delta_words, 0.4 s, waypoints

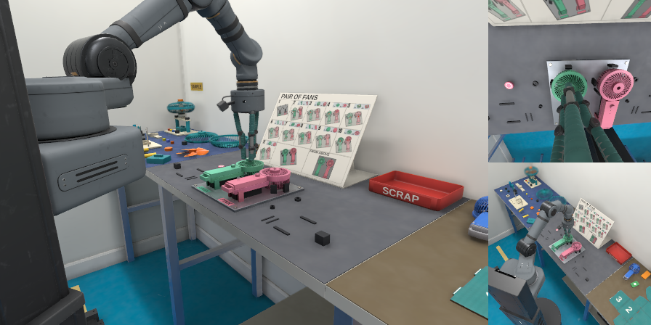R 9 237 951, 0 100 0, 98 0 -22, 20. Base. Camera 319, -1 26 96, 100 3 0

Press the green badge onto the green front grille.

R down 8 close 10 B500500500
